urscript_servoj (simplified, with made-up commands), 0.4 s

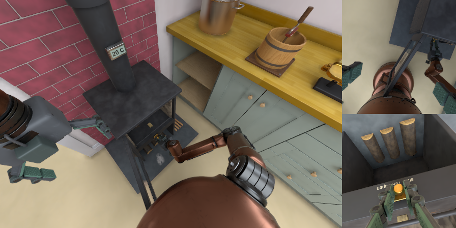R joints 27 49 -57 113 -13 -62 82, 616 -220 398, 68 0 -73, 0 100 0, 22. L joints 153 61 -94 92 -47 100 -117, 507 64 1036, 0 0 -100, 0 -100 0, 138. Torso joints 113. Camera 287 -46 1380, 37 -35 -86, -69 -73 0
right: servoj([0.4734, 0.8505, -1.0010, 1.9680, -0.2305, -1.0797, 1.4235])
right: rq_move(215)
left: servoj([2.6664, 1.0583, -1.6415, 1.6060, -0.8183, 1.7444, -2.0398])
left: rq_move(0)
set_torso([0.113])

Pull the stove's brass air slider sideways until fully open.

right: servoj([0.4289, 0.9377, -0.9576, 1.9728, -0.2129, -0.9909, 1.4346])
right: rq_move(255)
